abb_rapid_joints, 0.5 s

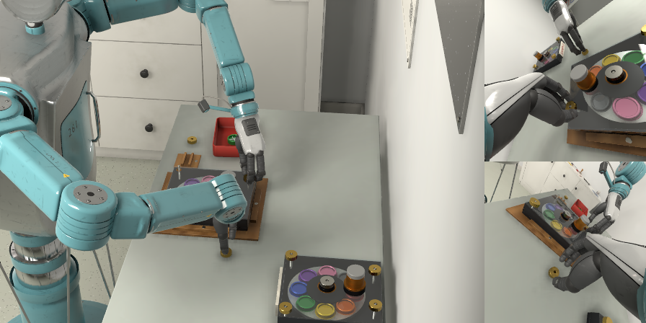R joints 90 47 -98 91 115 -52 -59, 496 -167 41, 0 -1 -100, 1 100 -1, 34, tips 14 22 124, 24 71 125, 6 71 125. L joints 110 28 -122 98 89 -26 12, 522 55 59, 0 1 -100, -51 86 1, 14, tips 20 -33 124, 24 -65 126, 5 -59 124. Torso joints 270. Base. Camera 690 -1465 1150, -10 82 -57, 99 12 -1
T_ROB_R: MoveAbsJ [90.2,46.9,-98.2,90.8,115.4,-52.2,-58.8], vmax, fine, tool0;
T_ROB_R: g_MoveTo 33.7;
T_ROB_R: Set_thumb [14.4,22.5,123.9];
T_ROB_R: Set_index [24.1,71.3,124.8];
T_ROB_R: Set_middle [6.3,71.1,125.1];
T_ROB_L: MoveAbsJ [109.6,28.3,-122.4,97.7,88.6,-25.7,11.5], vmax, fine, tool0;
T_ROB_L: g_MoveTo 13.7;
T_ROB_L: Set_thumb [19.7,-32.9,123.9];
T_ROB_L: Set_index [24.3,-64.5,125.6];
T_ROB_L: Set_middle [5.4,-58.7,124.0];
Set_torso [270.0];
Set_base [0.0,0.0,0.0];

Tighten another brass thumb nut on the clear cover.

T_ROB_R: MoveAbsJ [90.2,46.9,-98.2,90.8,115.5,-52.1,-58.8], vmax, fine, tool0;
T_ROB_R: g_MoveTo 34.2;
T_ROB_R: Set_thumb [14.3,22.1,124.0];
T_ROB_R: Set_index [24.1,71.4,124.8];
T_ROB_R: Set_middle [6.3,71.0,125.2];
T_ROB_L: MoveAbsJ [110.3,28.1,-123.3,99.2,81.6,-25.8,21.8], vmax, fine, tool0;
T_ROB_L: g_MoveTo 0.4;
T_ROB_L: Set_thumb [13.6,-49.7,117.9];
T_ROB_L: Set_index [22.4,-52.6,121.8];
T_ROB_L: Set_middle [6.2,-54.4,122.2];
Set_base [-0.1,0.0,0.0];
